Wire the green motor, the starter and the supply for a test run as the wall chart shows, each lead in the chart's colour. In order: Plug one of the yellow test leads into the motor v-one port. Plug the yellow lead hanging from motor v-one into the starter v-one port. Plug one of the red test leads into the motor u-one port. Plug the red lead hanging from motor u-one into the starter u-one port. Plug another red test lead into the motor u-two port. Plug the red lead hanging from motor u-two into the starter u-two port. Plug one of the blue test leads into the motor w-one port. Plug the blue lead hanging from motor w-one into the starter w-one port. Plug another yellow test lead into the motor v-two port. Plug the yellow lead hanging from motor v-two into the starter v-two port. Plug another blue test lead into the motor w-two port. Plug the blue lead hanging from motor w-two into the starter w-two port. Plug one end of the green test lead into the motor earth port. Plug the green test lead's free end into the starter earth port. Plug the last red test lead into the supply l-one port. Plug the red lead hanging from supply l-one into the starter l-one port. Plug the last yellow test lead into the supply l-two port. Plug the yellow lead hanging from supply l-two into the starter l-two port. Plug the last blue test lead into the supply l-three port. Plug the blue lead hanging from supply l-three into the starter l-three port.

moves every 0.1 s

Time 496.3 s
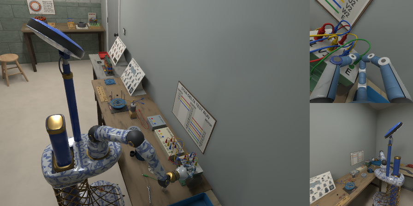C536 R602782458584514552554478418004t500487646i506506643m494506643e501710447

R502503500
hold
R501502500
R501503500
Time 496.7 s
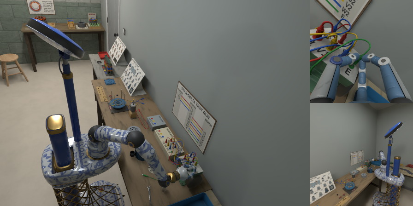C536 R603782458584514552554478418004t500487646i506507643m494506643e502711446

R500503500t500517490i486487489m515488488
R500503500500500500500t500520489i483485486m518487486
Rt500522487i480484483m520485483
Rt500523485i479484481m521485481
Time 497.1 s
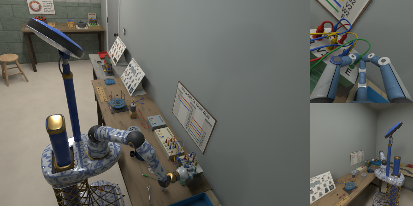C536 R603783458584513552554478418004t500487646i506507643m495506643e502711446

R500502499
Rt500524485i477483480m522484480
R499504499498500503500t500524484i476482478m523483478
R498506499496500506500t500525484
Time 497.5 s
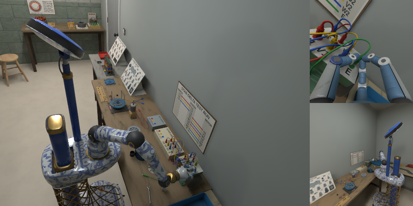C536 R603783458584515552554478419004t500487645i506507643m495506643e502711447

R497508498495500508500
R497509497495500508500
R498509497497501506500i475482477m523482478
R499510498498500504500
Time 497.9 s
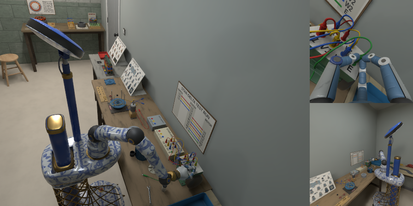C536 R602784458583524551556479420004t500487645i506507643m496507643e501707449

R499510498498500503500
hold
hold
hold
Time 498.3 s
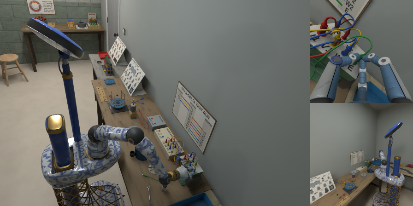C536 R601784458582525551556479420004t500488645i507507643m496507643e501707449

R500504499t500523486i476483480m521484480
R500500500498500504500t500513493i487489491m511490491
R500498501491499512500t500500499i502498500m495499500
R501495502484499521500t500494501i510502503m489503503
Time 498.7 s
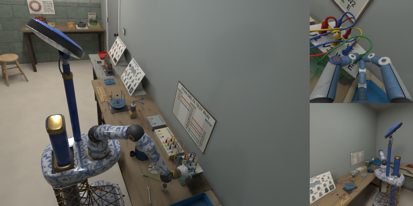C536 R601784458578538549559479422006t500486645i507507644m493506643e500704452

R502494502481499526500i510503503m489502503
R503492502480499527500t500495502i510502504
R503492500480499527500t500498501i506501502
R503491500480499527500i501500500
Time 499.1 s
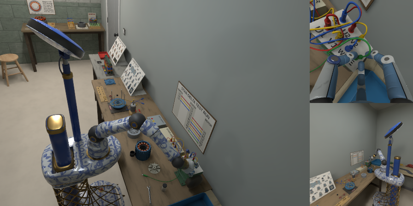C536 R601782458555576535568483429022t500481647i518509647m484509646e502697468

R504493501480499528500t500501499
R504493501481499527500
R503494501483499524500t500501500i499500500
R503495500486499521500
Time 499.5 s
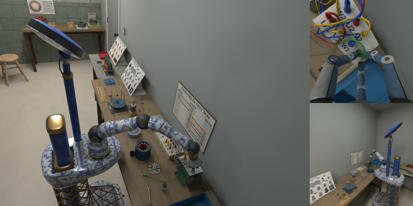C536 R602780459523596515574492434021t500482646i516509647m484509646e511707479

R503496501488499518500
R501499501492499512500
R499501501496499505500
hold
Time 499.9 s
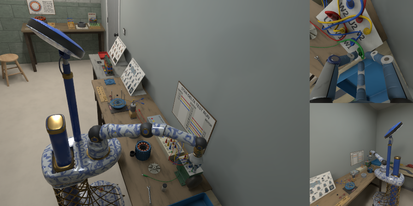C536 R601780459509599506576497435021t500482647i516509647m484509646e517721477

hold
Rt500502500i498499500m502499500
Rt500505500i495498500m504498500
Rt500505500i495498500m504498500
Rt500505500i495497500m504498500
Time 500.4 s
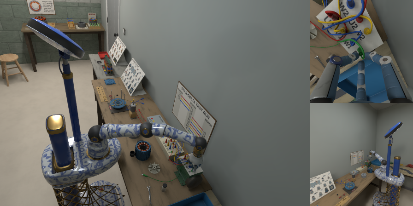C536 R601780459509599506576497435013t500486647i513508647m487507647e517721477

Rt500504500i496497500m504498500
Rt500506497i492495496m508496496
Rt500514492i482490488m518490489
R501500500t500510495i487492492m512493493
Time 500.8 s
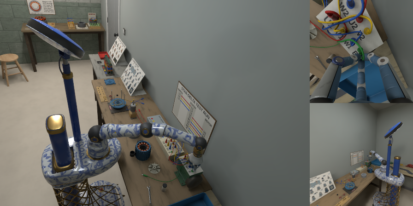C536 R601780459509599506576497435000t500491645i508505646m495503643e517721477

R501501501t500504498i495496497m502499499
R501504500t500504499
R501507500t500505498i494496496m502499499
R501510500t500506498i493495496m504498498
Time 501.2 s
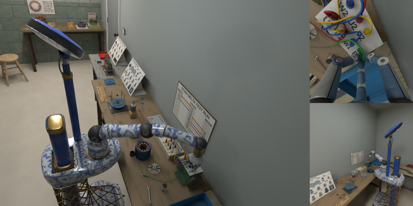C536 R602780459509599506576496435001t500491646i508506646m495503644e518722477

R500512500t500506497i492494495m505497497
R500515500t500507497i491493495m506496497
R501517500i490492494m507496496
R501514500t500508496i489491494m507495495
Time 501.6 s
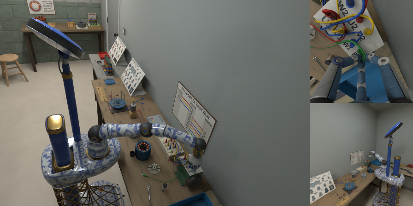C536 R602782459510599506576496435000t500492645i507507645m495503644e517721478

Rt500509496i488491493m508495495
Rt500510495i487490492m509494494
Ri486490492m510494494
Rt500511494i485489491m511493493
R500515499t500512494i484488490m512493492
R499516499t500513493i483488489m512492491
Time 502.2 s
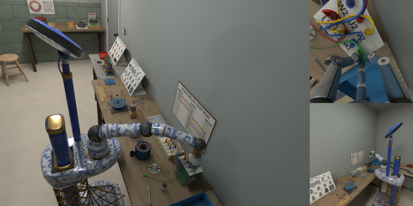C536 R601782459511599506576496435000t500492645i507507645m496503643e517721478

R501516498i482487488m513492490
R503516497
R504515499t500515492i481486487m514490489
R505515501
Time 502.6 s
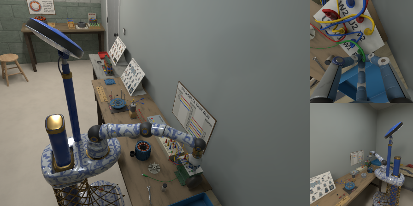C536 R601782459510599506576496436000t500492645i506506644m498503642e517722478

R503515502t500516491i480486486m515490488
R501515502
R501515500
R502514499
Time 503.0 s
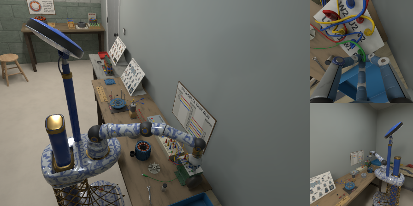C536 R601782459510599506576496435000t500493644i506507644m499503642e517721478

R502513498
hold
Rm513491489
hold
Rt500515492i481486487m513491490
R501507500t500509495i487490492m507494494
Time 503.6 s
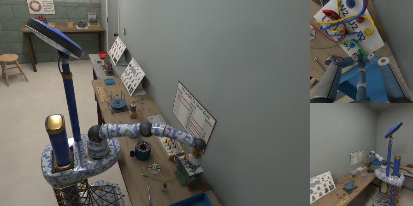C536 R601782459510599506576496435000t500493644i506507644m498503642e517721478

R501500500t500496500i501497499m494502501
R500488500t500487502i512504502m484508504
R498475500500502499500t500486502i514505502m483509505
R488465501501505500500t500489501i512506502
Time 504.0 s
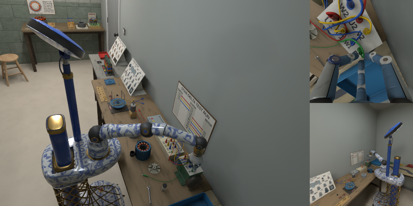C536 R601777459510599506575496434019t500481646i515509646m486508645e517719478

R476464502502510503500t500496500i505503501
R463477503504514508500e484463517
R454493505505517512500m499501500
R451505506504518512500
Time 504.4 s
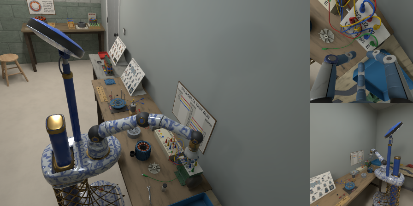C536 R588768460503600510562506422030t500477646i520512647m480511647e510704484

R451511506502516511500
R451516506500514509500
R452519506499513508500
R451521506499513507500
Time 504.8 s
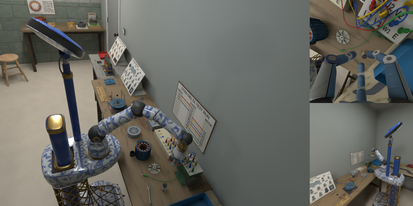C536 R567774463493599512542513410030t500477646i520512647m480512647e501692492

R449523506498514506500
R450525506496516504500
R451527506495517502500
R452530506494520499500e478486518
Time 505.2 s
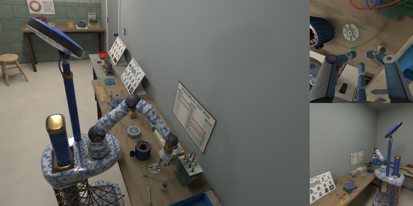C536 R549782465491599510523512403030t500477646i520512647m480512647e491684498

R454533506493522497500
R458536506493523496500
R463539505494522496500
R476536503495517497500
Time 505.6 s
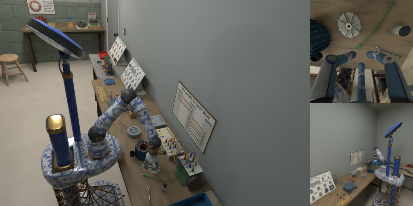C536 R530799467499600502488502401030t500477646i520512647m480512647e485680504

R490529501497510499500
R498517500499505500500
hold
hold
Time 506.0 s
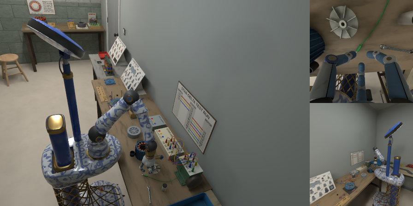C536 R527807467500600500478500403030t500477646i520512647m480512647e488683505

hold
hold
hold
R499511500
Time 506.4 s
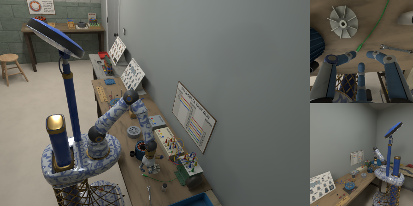C536 R527807467500600500478500402030t500477646i520512647m480512647e488683505

R499522500500499501500
R499528500
R499527500500499500500
R499526500
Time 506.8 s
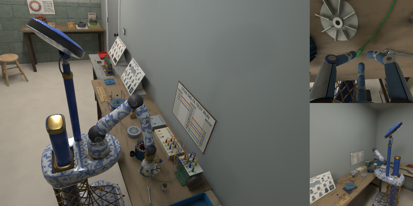C536 R527819467499600500479500402030t500477646i520512647m480512647e495689503

R500524500
R500520500
R499515500
R500511500
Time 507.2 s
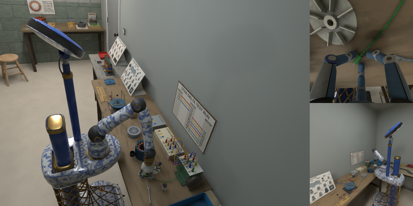C536 R527826467500600500479500402029t500477646i519511646m480511646e500693500

R499512500
Rm501500500
R500512501t500505499i494496498m507496498
Rt500511496i486492494m515492494
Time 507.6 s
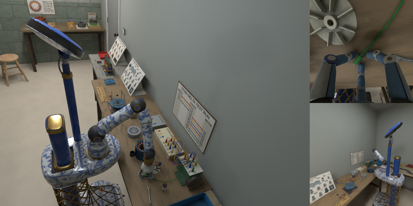C536 R527826468500600501479501402025t500479645i517511645m483510645e501693499

Rt500518492i478487488m522487488
Rt500519491i478487485m522487485
R499508498t500520491i479487484m521487484
R499509500m518488486
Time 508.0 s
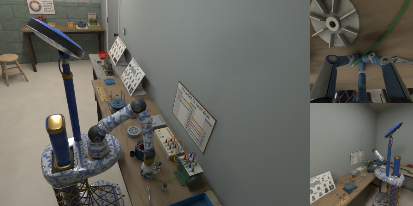C536 R527827469500600501479501402005t500485641i507506640m495506640e501693499

R499508500
Ri481487485
Rt500516492i482487487m515488488
R499508498t500514494i484488489m513489490
Rt500513495i486489490m511489492
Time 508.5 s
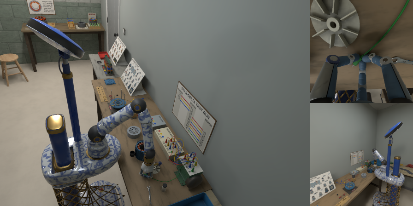C536 R527827469500600501479501402005t500486642i507507641m495507640e501693499

Ri487490491m510490493
R499507498t500515494i484489489m513489490
R499501499t500519491i480486484m517486486
R499494499t500520490i479485483m518486485
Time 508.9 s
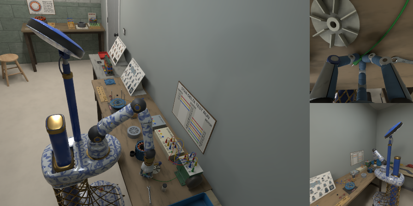C536 R527827469500600501479501402005t500486643i507506641m495507641e501693500

R499487499t500521488i478485482m520485483
R500482500t500519489i480486485m518486485
R500479500t500514493i487490490m512489490
R500478499t500510496i491492494m508492494
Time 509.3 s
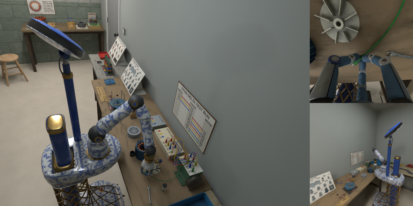C536 R527819469500600500479500402005t500486644i506506642m494506642e496689502

R500485500t500508497i493493496m506493496
Rt500510496i492493495m507493495
Rt500512494i490492493m509492493
Rt500514494i489491492m511491493
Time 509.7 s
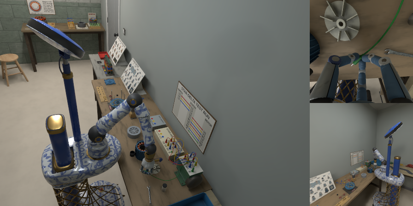C536 R527816469500600500479500402005t500485645i507506643m494506642e494687503

Rt500514493i488490491m512490492
R500497500t500515493i487490491m513490491
R500486500502499499500t500516491i485489489m514489489
R501472499504498497500
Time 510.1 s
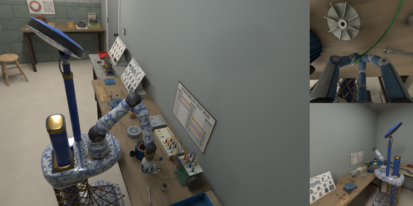C536 R527812469501600502480502402005t500486645i507506643m495506643e492686503

R504458498507497491500t500516492
R508449499509495485500t500518490i482487486m516487486
R510445498510493482500t500519490m517486486
R511445497510493480500t500520489i481486485m519486485
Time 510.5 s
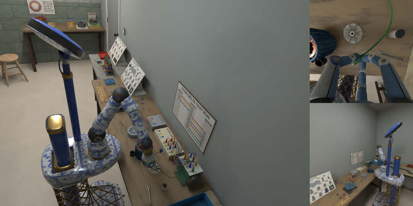C536 R531790468522596515490517402004t500487645i506506643m494507643e474672493

R512445498509493478500t500520488i480486483m519485483
R513446500508492477500t500520488i479485483m520484482
R516449508503490478500t500521487i478485481m521484480
R520454518496489480500
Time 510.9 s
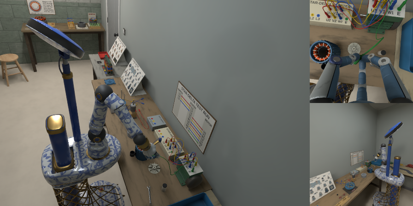C536 R538768470548584525510524403004t500487645i506507643m494507643e452665484

R522464530487487484500
R522474537481487489500
R520483537480489492500
R516488532483491495500
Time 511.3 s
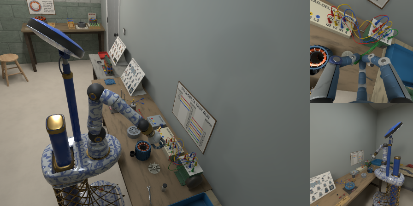C536 R546758484557581513528496404004t500488644i506507643m494507643e442664484

R513491527486492497500
R512493525487493497500
R513495525487493497500
R514497527487492496500t500520489m522484480
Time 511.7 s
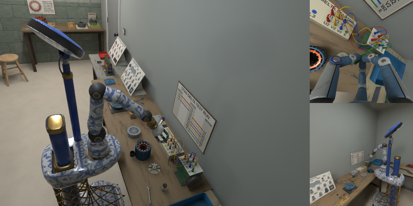C536 R552755495559581503537477410004t500488644i505507643m494507643e443664486

R518504530489489493500
R520511532493486490500
R516516524499488490500
R511518514504491490500
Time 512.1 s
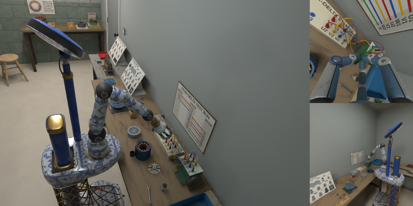C536 R559759506566574506547465419004t500488645i505507643m495507643e451665490

R508518506506492490500e520503495
R508521504509492490500e526505488
R508524503512492489500e533509485
R508526504514492488500e541514485
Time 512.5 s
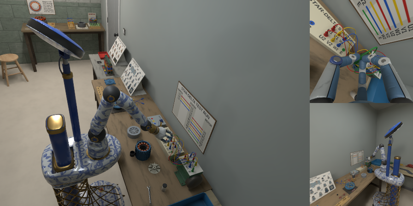C536 R563767509575562522551467421004t500488645i505507643m495507643e462667487

R509527503515492487500e549519483
R510528502515492486500e557527480
R512529503515491485500
R514529505516491484500
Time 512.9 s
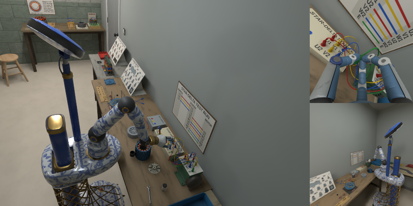C536 R568780512581537545556474421004t500488645i505507643m495507643e484678479

R517530507516492485500m521484481
R516536507513494487500
R514542506510495490500
R509540503506497494500
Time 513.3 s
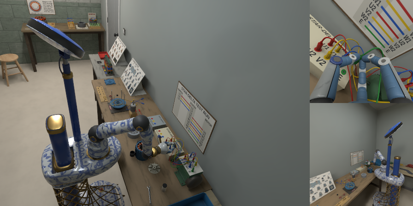C536 R575795516580515558560478423004t500488645i505507643m495507643e507702471

R503533499502499497500i479484482
R500520498t500518490i481485484m519485484
Rt500513494i487489490m513489490
R500502499t500513493
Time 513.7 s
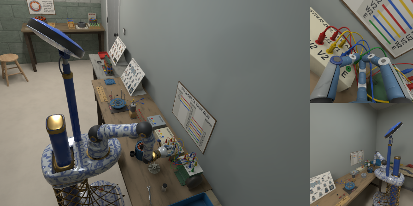C536 R575801516580513558560478423004t500487645i505507643m494507643e512713469

hold
hold
hold
hold
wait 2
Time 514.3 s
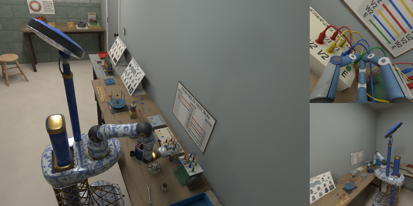C536 R575802516580514558559478423004t500487645i506507643m494507643e512713469

R499504498
R497507497499500499500
R498507498
R499505500t500516491i486488489m515488489
